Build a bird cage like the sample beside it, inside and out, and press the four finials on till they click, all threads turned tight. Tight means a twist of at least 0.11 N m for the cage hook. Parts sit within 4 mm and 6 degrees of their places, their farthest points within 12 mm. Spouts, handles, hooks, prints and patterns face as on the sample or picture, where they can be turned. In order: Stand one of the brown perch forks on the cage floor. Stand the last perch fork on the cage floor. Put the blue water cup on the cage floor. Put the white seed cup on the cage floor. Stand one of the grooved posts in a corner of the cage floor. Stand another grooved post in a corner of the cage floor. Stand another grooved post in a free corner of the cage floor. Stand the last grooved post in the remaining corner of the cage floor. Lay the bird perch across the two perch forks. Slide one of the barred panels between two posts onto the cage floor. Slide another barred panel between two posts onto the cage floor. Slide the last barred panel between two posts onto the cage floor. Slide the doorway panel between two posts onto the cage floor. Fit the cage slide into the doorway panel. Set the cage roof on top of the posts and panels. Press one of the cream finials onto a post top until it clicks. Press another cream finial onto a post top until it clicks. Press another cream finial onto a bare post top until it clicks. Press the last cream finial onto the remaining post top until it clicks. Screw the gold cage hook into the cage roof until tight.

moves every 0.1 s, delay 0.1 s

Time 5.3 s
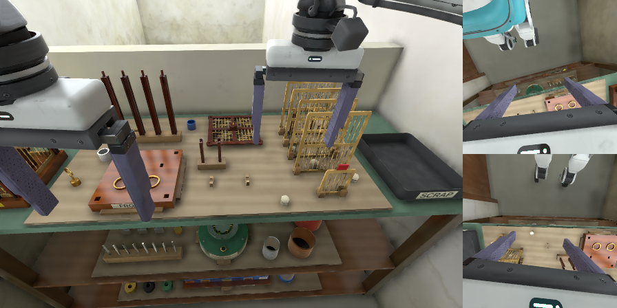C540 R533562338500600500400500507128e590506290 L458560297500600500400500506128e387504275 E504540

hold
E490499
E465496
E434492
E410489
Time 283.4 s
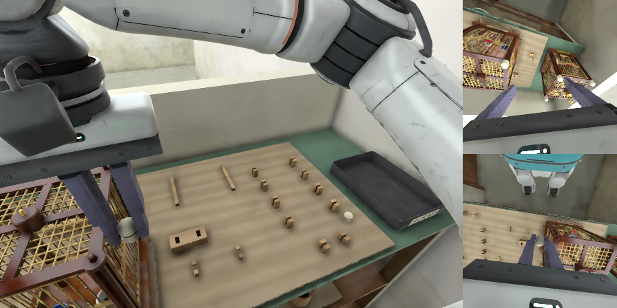C537 R468561293501600499407501464022e539508321 L388539253464587535430500429128e378524178 E475537

R472505492
R483508496
R493506499
hold
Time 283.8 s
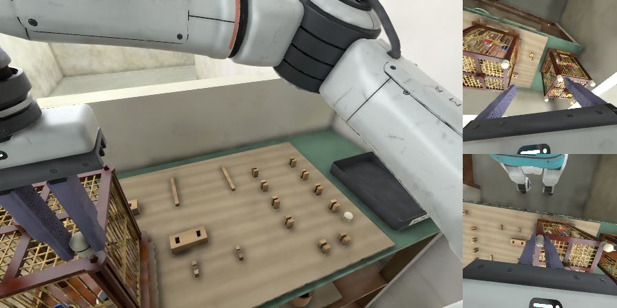C537 R457563290501600500407500464022e527508316 L388539253464587535430500429128e378524178 E475537

hold
R500500500
hold
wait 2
R500505500
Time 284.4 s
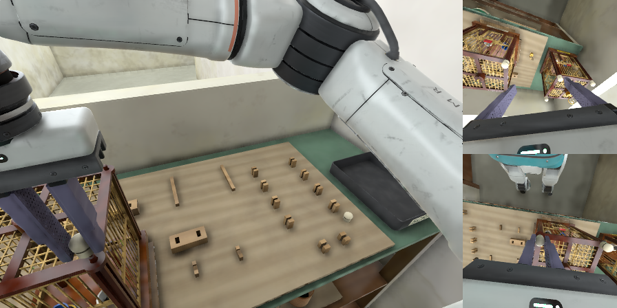C537 R457563290500600500407500464022e526508316 L388539253464587535430500429128e378524178 E475537

R500510500500501500500
R500510500
R500509500
R500510500
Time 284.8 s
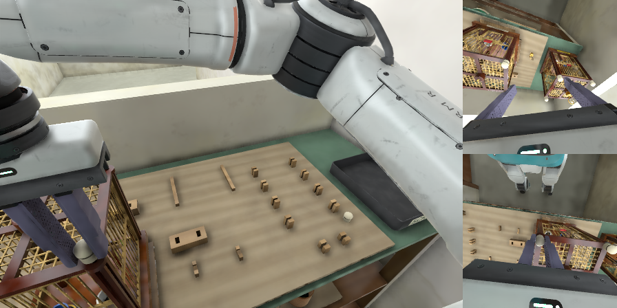C537 R457567290500600500406500465022e526510317 L388539253464587535430500429128e378524178 E475537

R500512500
R500512500
R500514500
R500515501
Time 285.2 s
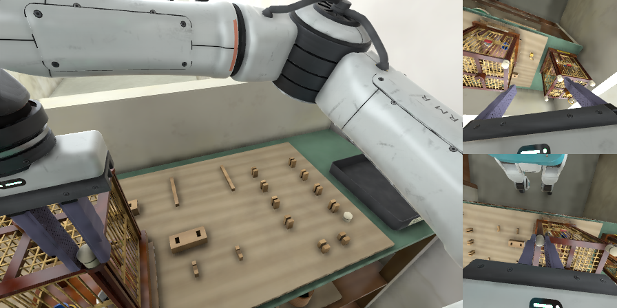C537 R457569290500600500406499465022e526511318 L388539253464587535430500429128e378524178 E475537

hold
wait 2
R501511500
R501507500
R500504501
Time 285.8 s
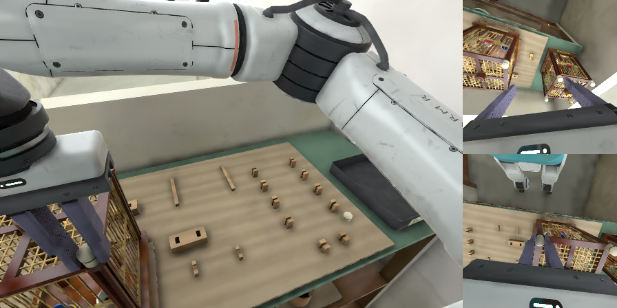C537 R457569290499600500406499465022e526511318 L388539253464587535430500429128e378524178 E475537

R500501501500500499516
hold
R501500500
hold
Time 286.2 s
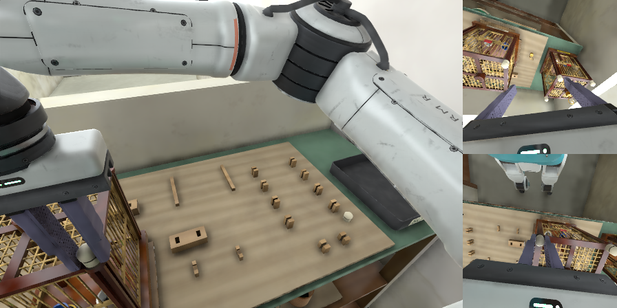C537 R457569290500600500406499465024e526511317 L388539253464587535430500429128e378524178 E475537

hold
hold
R500492500
R501483501500502500500
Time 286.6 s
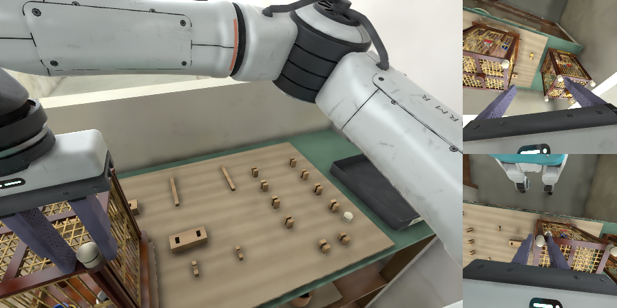C537 R457569290500600500406500465038e526511317 L388539253464587535430500429128e378524178 E475537

R506477503501506500500
R513476506501510499500e511484498
R525482512501513499500e523486504
R536493519501515499500
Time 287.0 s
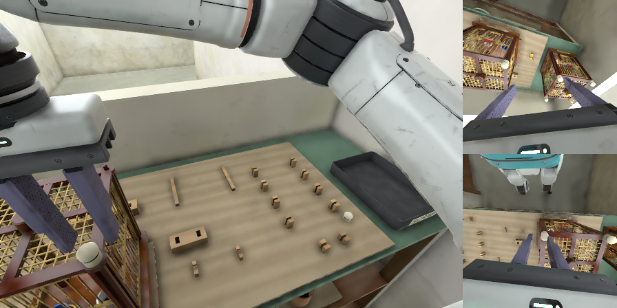C537 R461559292501600501403501476038e529506316 L388539253464587535430500429128e379524178 E475537

R543504522501517498500
R544512522502518498500
R543517521502517498500
R542519521501517498500
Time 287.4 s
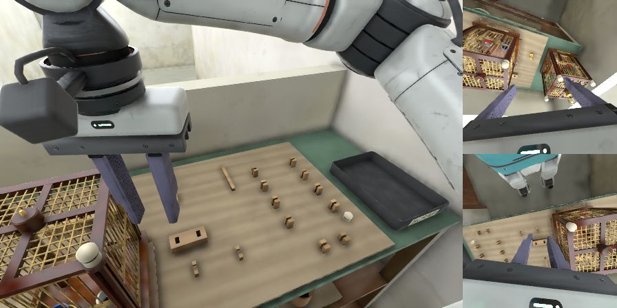C537 R480561302503600503400503502038e546505322 L388539253464587535430500429128e378524178 E475537

R542520521501517498500e541508506
R542520520501517498500e541506502
R542520520502517498500e541511501
R541521520502517498500e539514499
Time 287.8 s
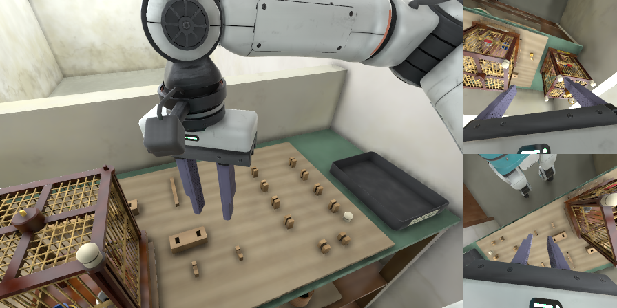C537 R496569310505600503403504526038e565510325 L388539253464587535430500429128e378524178 E475537

R541522520502518498500e539514497
R541522520502518498506e538513494
R541523520501517498500
R540523519501517498500
